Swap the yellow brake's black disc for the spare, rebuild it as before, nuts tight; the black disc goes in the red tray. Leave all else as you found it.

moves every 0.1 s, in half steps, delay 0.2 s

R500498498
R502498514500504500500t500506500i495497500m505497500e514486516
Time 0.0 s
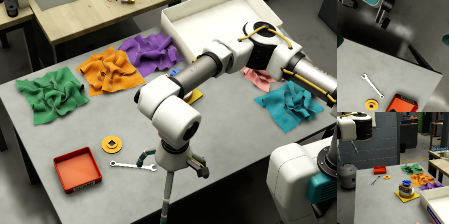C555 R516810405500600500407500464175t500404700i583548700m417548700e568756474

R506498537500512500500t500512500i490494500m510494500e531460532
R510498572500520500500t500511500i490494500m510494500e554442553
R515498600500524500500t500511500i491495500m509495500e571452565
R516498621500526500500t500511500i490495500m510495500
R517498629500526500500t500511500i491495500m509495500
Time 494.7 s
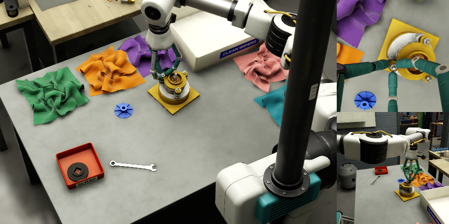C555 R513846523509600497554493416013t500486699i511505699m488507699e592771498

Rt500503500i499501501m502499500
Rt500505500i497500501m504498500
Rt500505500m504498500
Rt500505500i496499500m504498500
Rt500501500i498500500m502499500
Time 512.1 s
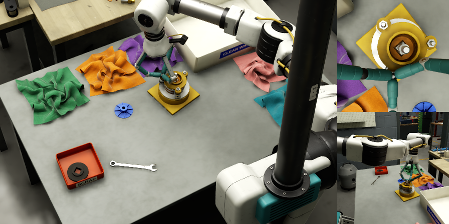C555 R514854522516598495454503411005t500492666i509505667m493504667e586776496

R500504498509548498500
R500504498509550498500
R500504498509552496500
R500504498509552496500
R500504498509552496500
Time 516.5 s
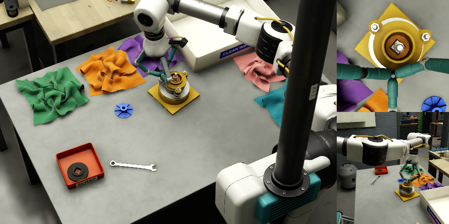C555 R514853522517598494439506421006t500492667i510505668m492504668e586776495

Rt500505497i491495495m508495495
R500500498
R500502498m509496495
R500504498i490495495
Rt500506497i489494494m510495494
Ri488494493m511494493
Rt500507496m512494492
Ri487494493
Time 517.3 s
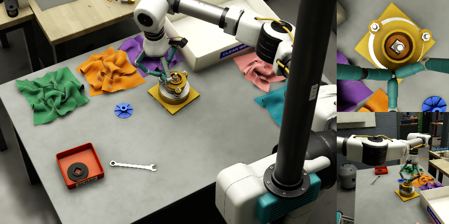C555 R514854522517598494439506421006t500492666i510505667m493504667e586776495

hold
R500504498502502500500
R500504498504514499500
R500504498504526499500
R500504498507538497500
R501502496507542497500
R501502496507544497500
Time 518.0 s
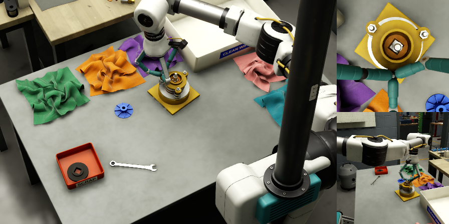C555 R514854522516599495433507426005t500492666i510505667m493505667e586776495

R501502496507542497500
R501502496507544497500
R501502496509544498500t500506497i486496493
R501502496509544498500
R501502496507542497500
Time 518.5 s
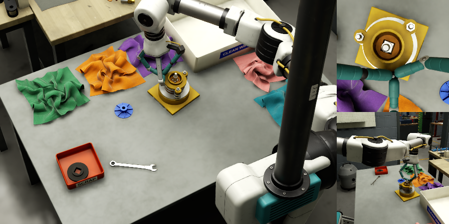C555 R514854522516598495414512451005t500492665i510504667m494506667e586777495

R501502496505530497500
Rt500506497i485498493m510491493
hold
hold
hold
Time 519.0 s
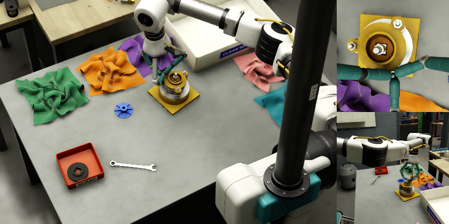C555 R514854522517598494406514471006t500492666i511503667m494506667e586777495

R501500496t500505498i489498495m507492495
Rt500502499i496500498m503497498
R501498496t500499500i500500501m499500500
R501496496i501501500m499501500
R501492496t500498500i502501500m498501500
R499490496t500497500i503502500m498501500
Rt500496500i503502500m496502500
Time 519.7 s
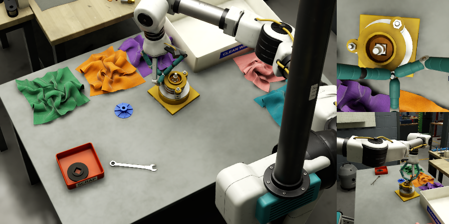C555 R514854522517598494405515471008t500490666i511504667m493507667e586777495

Rt500496500i502502500m495502500
Rt500497501i501502500m495501500
Ri500502500
Rm499499501
R500498498
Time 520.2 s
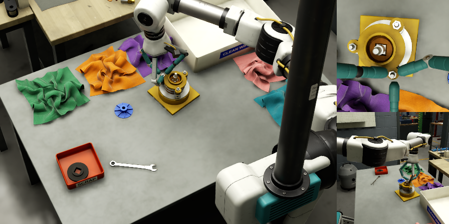C555 R514853522517598495405515471018t500485666i515507667m488509667e586776495

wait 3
R500498498
hold
hold
R500484498
R500470498502498500500
R501456496503486505500
R504452493504472509500
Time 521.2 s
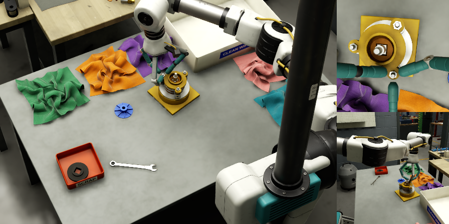C555 R514852522517598495405515471019t500484667i514508667m487508668e586776495

R511458486506460511500
R520468476506456511500
R530480466508454510500
R538488457508454510500
R541496452508454508500
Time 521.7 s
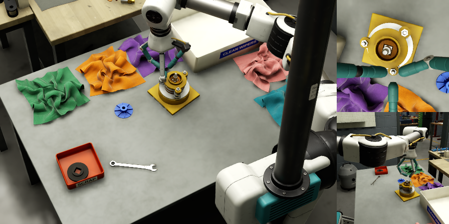C555 R516844520511599501413510451019t500484667i514508667m487508668e594773498

R541498452508454508500
R536506457511454506500
R530512464511454506500
R520526474511454505500
R512536484511456505500
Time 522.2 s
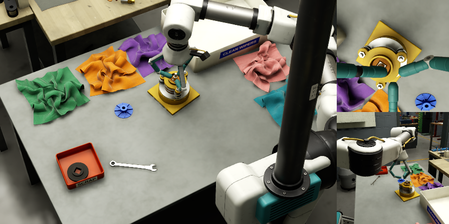C555 R524844512502599511433510426019t500484667i514508667m487508668e609774499

R504542491507468504500
R503540497
R500526498
R500514498
hold
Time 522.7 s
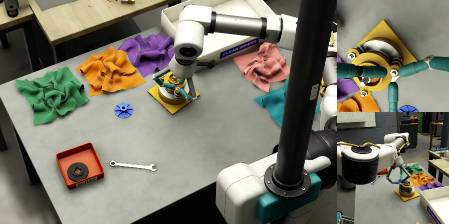C555 R525852510496599517452513413019t500484667i514508667m487508668e617777498

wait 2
R498500498
R498502498500498498500
hold
R498500498
hold
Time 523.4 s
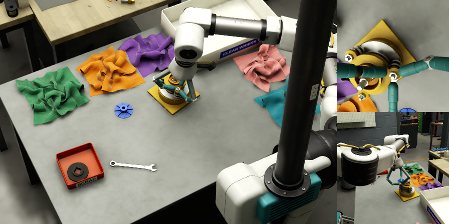C555 R525853510496599517453513413019t500484667i514508667m487508668e617778498

Rt500502501i498499501m502498500
Rt500504501i496498501m504497500
Rt500505500i496498500m504497500
Rt500505500i495497500m505497500
Rt500505500i495497500m505498500
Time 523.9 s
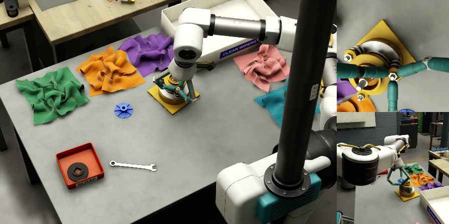C555 R525853510497599517453513413013t500487668i512506668m489506668e617778498

Rt500505500i495498500m501500500
Rt500502498i497499498m503499498
Rt500504496i494497495m506497495
Rm506496496
R498502498
R500504498i493496496m507496497
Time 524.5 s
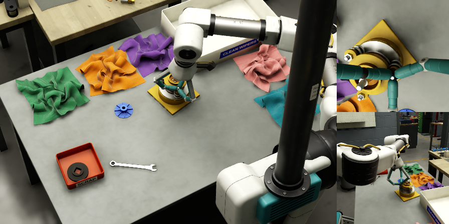C555 R525853510497599517453513413006t500492667i509505668m492505667e617778498

Rt500505497i492496495m508496496
hold
Rt500506497i491496495m509496496
Ri490495494m510495495
Rt500506497i489495494m511495495
Rt500507496i488494493m511495494
R500502498502508502500m512494494
R500502498501522504500
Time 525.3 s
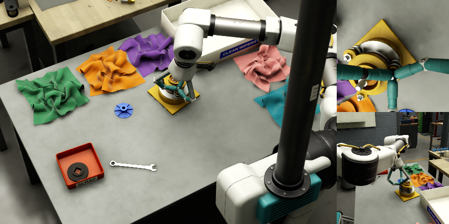C555 R525854510497599517453513413005t500493666i509504667m492504667e617778498

R500502498499534506500
R500502498499542506500
R500502498498546508500
R500502498498548508500i487494492
R500502498498548508500
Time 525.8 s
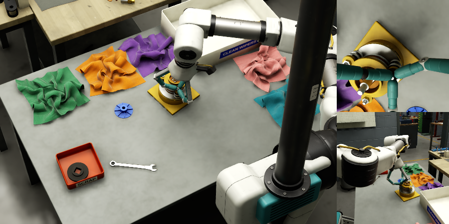C555 R525854510496598517438511423005t500493666i509504667m492504667e617779497

R500502498498546508500
R500502498500546508500
R500502498498546508500
R500502498498548508500
R500502498498548508500
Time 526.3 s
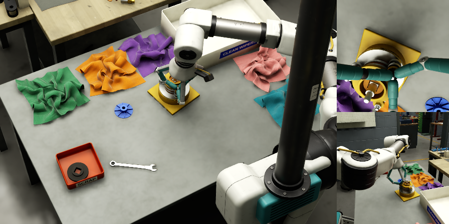C555 R525854510496598517416506447005t500493666i509504667m492505667e617781497

R500502498499540506500t500506498i486496492
hold
hold
hold
Ri484496491m512492492
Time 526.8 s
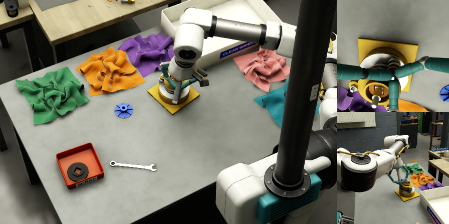C555 R525853510496598517404501470006t500493666i510504667m493506667e617783496

R500504498500502500500
hold
Rt500505498i488497494m509494494
R500502498t500502499i496499498m503498498
R500500498t500499500i500500501m499500500
Rt500498500i501500500m499501500
R498496498t500497500i502501500m498501500
R498494498t500497500i503501500m497502500
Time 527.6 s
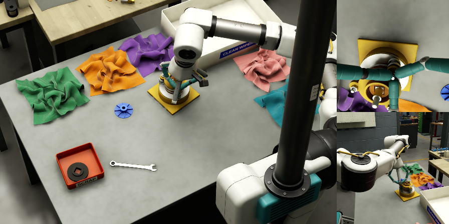C555 R525853510496599517404501472006t500492666i510505667m493506668e617783496

R499490496t500495500i504503500m495503500
Rt500495501m496501500
hold
Rt500498501
hold
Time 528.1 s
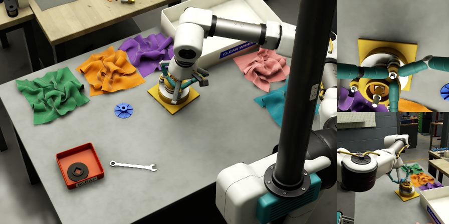C555 R525853510496599517404501472018t500486666i514507667m487509668e617783496

Ri499500500
hold
R498498498501482496500
R498498498502448490500e501484504
R498498500503416486500
R500496500504398482500
R500498498504392482500
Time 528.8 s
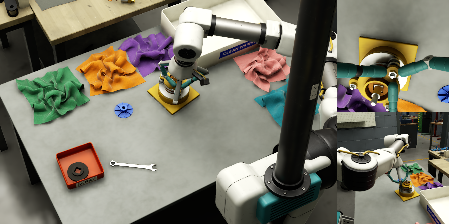C555 R525853510497599517407503463019t500484667i514508667m487508668e617782497

R500498498504390480500
R500498498503408484500
R498502498502442490500
R498504498
hold
